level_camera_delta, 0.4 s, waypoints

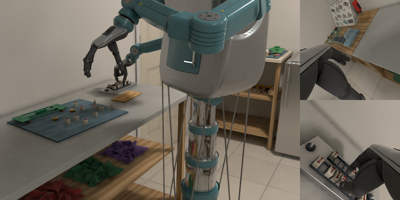R -171 505 1935, -3 100 2, -85 -3 52, 12, tips 15 29 124, 15 66 125, 7 45 63. L -140 237 1043, 0 100 0, 84 0 54, 96, tips 15 12 123, 21 -106 124, 4 -106 125. Base. Camera 1406, 0 31 95, 100 0 0

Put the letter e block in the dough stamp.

R501384500500500500503t500498500i500502500m500499508 L500500500 B500500500
